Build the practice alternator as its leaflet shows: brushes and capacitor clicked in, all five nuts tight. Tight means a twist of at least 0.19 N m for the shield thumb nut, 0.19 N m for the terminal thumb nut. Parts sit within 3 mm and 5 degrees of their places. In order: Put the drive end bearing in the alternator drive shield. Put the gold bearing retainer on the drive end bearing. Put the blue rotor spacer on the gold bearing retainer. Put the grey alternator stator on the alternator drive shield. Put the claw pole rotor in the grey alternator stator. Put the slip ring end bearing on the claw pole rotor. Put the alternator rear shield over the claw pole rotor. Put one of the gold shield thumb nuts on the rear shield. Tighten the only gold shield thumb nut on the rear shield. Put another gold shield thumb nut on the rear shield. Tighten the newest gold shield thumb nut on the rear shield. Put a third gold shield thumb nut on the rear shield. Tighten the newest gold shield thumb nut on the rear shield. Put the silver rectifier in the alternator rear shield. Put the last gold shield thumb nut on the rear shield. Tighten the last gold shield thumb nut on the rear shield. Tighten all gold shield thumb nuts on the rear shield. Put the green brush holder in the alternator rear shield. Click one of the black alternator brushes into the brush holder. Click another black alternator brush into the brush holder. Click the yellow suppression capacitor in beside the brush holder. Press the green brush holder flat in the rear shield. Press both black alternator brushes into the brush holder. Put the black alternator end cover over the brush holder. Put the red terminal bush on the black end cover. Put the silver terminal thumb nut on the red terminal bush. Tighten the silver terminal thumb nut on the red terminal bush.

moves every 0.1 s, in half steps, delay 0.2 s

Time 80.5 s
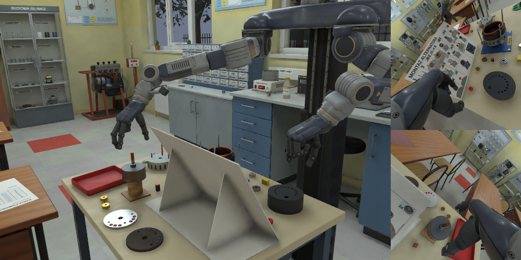C516 R442587510501600500427501432096t515490624i524603625m507603625r490541566l478539559e533518531 L568586454500600500599500484018t516476624i515430626m507456574r490460566l479461559e668547464

R502500502
hold
hold
hold
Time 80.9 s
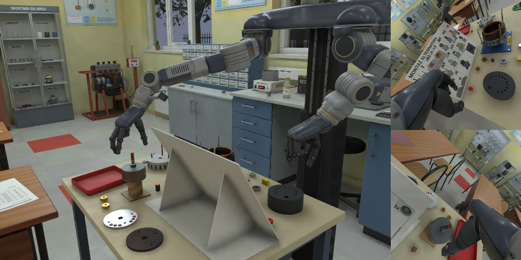C516 R441589509500600500427500432096t515490624i524603625m507603625r490541566l478539559e533519531 L568586454500600500599500484018t516476624i515430626m507456574r490460566l479461559e668547464

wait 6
R500498504
hold
hold
R502518502
R502538502
R502554502
R502556502e491526509
